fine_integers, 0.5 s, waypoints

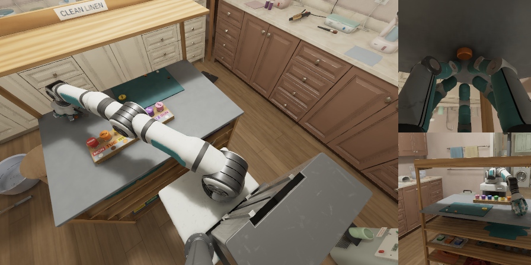R 847 440 28, 47 35 -81, 18 87 47, 25, tips 0 -21 147, 20 -6 146, 12 17 146, -12 16 147, -19 -6 146. Base. Camera 0 149 676, 43 -30 -85, -58 -82 0
84707,43975,2783,3973,26123,6004,2503,0,-2098,14674,1954,-632,14644,1154,1660,14595,-1208,1637,14668,-1920,-604,14649,0,0,0

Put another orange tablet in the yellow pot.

72401,34847,2861,4776,30458,883,2487,0,-2101,14671,1955,-623,14596,1167,1693,14611,-1234,1675,14620,-1955,-606,14664,-1,1,0
